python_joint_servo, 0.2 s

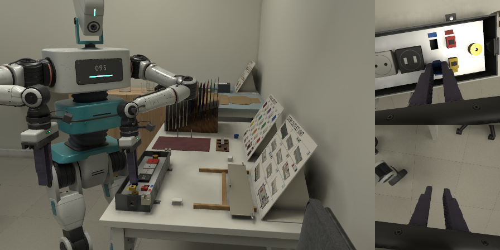R joints 80 74 -85 121 -95 88 5, 375 -326 148, 0 0 -100, 67 -74 0, 23. L joints 78 11 -99 100 69 -81 -46, 395 -20 65, 12 -1 -99, 66 -75 9, 17. Torso joints 392. Base. Camera 1358 -638 579, -71 65 -26, 67 74 1
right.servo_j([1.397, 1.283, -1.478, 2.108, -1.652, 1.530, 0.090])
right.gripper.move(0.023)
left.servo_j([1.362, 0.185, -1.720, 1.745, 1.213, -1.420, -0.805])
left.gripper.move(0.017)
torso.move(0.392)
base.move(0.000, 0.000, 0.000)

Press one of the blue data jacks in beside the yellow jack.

right.servo_j([1.396, 1.284, -1.478, 2.109, -1.653, 1.529, 0.090])
left.servo_j([1.365, 0.183, -1.727, 1.742, 1.236, -1.413, -0.807])
left.gripper.move(0.000)
